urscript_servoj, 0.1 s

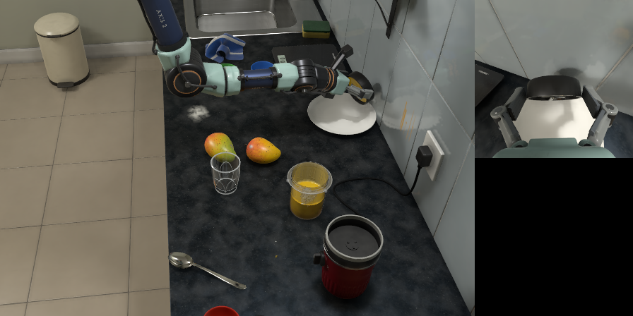R joints -6 7 79 36 -28 -41, 566 122 102, 82 36 -45, 41 -91 0, 95. Torso joints 479. Camera 70 -1102 1004, 9 73 -68, 99 -12 0
servoj([-0.0999, 0.1164, 1.3847, 0.6289, -0.4966, -0.7190])
rq_move(2)
set_torso([0.479])

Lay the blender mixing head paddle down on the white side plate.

servoj([-0.0995, 0.1186, 1.3706, 0.6424, -0.4865, -0.7342])
rq_move(17)
